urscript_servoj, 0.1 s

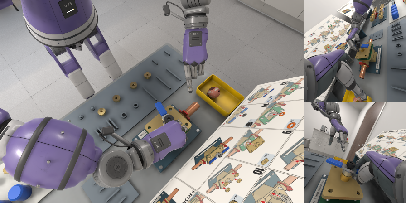R joints 103 28 -114 64 2 41 86, 565 -1 110, -5 51 -86, 30 83 47, 0, tips 16 45 121, 24 51 124, 5 41 118, -11 43 56. L joints 100 65 -95 123 54 -39 22, 473 148 146, 20 0 -98, -67 73 -13, 72, tips 15 13 123, 15 -106 124, 6 -44 75, -10 -40 66. Torso joints 472. Base. Camera 655 -160 605, -37 30 -88, 66 75 -2
servoj([1.7912, 0.4928, -1.9899, 1.1192, 0.0300, 0.7079, 1.4988]) # right
rq_move(255) # right
set_thumb([0.016, 0.045, 0.121]) # right
set_index([0.024, 0.051, 0.124]) # right
set_middle([0.005, 0.041, 0.118]) # right
set_ring([-0.011, 0.043, 0.056]) # right
servoj([1.7414, 1.1356, -1.6502, 2.1480, 0.9428, -0.6884, 0.3904]) # left
rq_move(63) # left
set_thumb([0.015, 0.013, 0.123]) # left
set_index([0.015, -0.106, 0.124]) # left
set_middle([0.006, -0.044, 0.075]) # left
set_ring([-0.010, -0.040, 0.066]) # left
set_torso([0.472])
set_base([0.000, 0.000, 0.0000])

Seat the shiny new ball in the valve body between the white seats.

servoj([1.7983, 0.4915, -1.9950, 1.1137, 0.0303, 0.7169, 1.5114]) # right
set_thumb([0.016, 0.071, 0.107]) # right
set_index([0.018, 0.030, 0.113]) # right
set_middle([0.004, 0.035, 0.114]) # right
set_ring([-0.011, 0.044, 0.056]) # right
servoj([1.7402, 1.1364, -1.6504, 2.1494, 0.9408, -0.6883, 0.3918]) # left
